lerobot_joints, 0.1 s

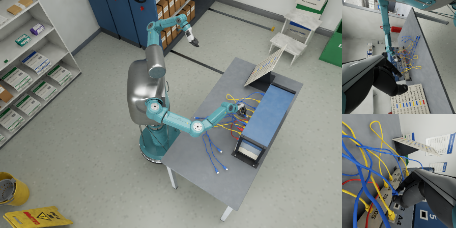R joints 82 29 -80 71 46 -44 -11, 711 -183 943, 49 -36 -80, 60 80 1, 2, tips 15 35 123, 16 59 124, 7 45 62. L joints 95 94 -55 118 124 -68 -74, 412 348 1192, 65 1 -76, -1 100 0, 15, tips 15 -26 124, 15 -68 125, 6 -44 74. Torso joints 299. Base. Camera 260 -1094 2526, -5 52 -85, 100 -4 -9
{"right_j1.pos": 81.7, "right_j2.pos": 29.4, "right_j3.pos": -80.1, "right_j4.pos": 71.3, "right_j5.pos": 46.0, "right_j6.pos": -43.9, "right_j7.pos": -10.9, "right_grip.pos": 2, "right_thumb_x.pos": 15.3, "right_thumb_y.pos": 35.2, "right_thumb_z.pos": 123.4, "right_index_x.pos": 15.8, "right_index_y.pos": 58.8, "right_index_z.pos": 124.4, "right_middle_x.pos": 6.5, "right_middle_y.pos": 45.0, "right_middle_z.pos": 62.3, "left_j1.pos": 94.5, "left_j2.pos": 93.8, "left_j3.pos": -54.8, "left_j4.pos": 118.2, "left_j5.pos": 123.9, "left_j6.pos": -68.4, "left_j7.pos": -73.9, "left_grip.pos": 16, "left_thumb_x.pos": 15.0, "left_thumb_y.pos": -25.8, "left_thumb_z.pos": 124.4, "left_index_x.pos": 15.1, "left_index_y.pos": -67.9, "left_index_z.pos": 125.4, "left_middle_x.pos": 6.4, "left_middle_y.pos": -43.8, "left_middle_z.pos": 73.9, "t1.pos": 298.6, "forward.pos": 0.0, "left.pos": 0.0, "turn_left.pos": 0.0}

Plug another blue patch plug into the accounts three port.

{"right_j1.pos": 81.5, "right_j2.pos": 28.3, "right_j3.pos": -80.2, "right_j4.pos": 66.5, "right_j5.pos": 48.3, "right_j6.pos": -41.1, "right_j7.pos": -14.7, "right_grip.pos": 0, "right_thumb_x.pos": 18.4, "right_thumb_y.pos": 58.8, "right_thumb_z.pos": 113.7, "right_index_x.pos": 20.5, "right_index_y.pos": 35.2, "right_index_z.pos": 113.8, "right_middle_x.pos": 6.5, "right_middle_y.pos": 44.4, "right_middle_z.pos": 63.0, "left_j1.pos": 94.6, "left_j2.pos": 93.8, "left_j3.pos": -54.7, "left_j4.pos": 118.2, "left_j5.pos": 123.9, "left_j6.pos": -68.4, "left_j7.pos": -73.9, "left_grip.pos": 16, "left_thumb_x.pos": 15.0, "left_thumb_y.pos": -25.9, "left_thumb_z.pos": 124.4, "left_index_x.pos": 15.0, "left_index_y.pos": -67.6, "left_index_z.pos": 125.4, "left_middle_x.pos": 6.3, "left_middle_y.pos": -43.8, "left_middle_z.pos": 73.8, "t1.pos": 298.5, "forward.pos": 0.3, "left.pos": 0.1, "turn_left.pos": 0.0}
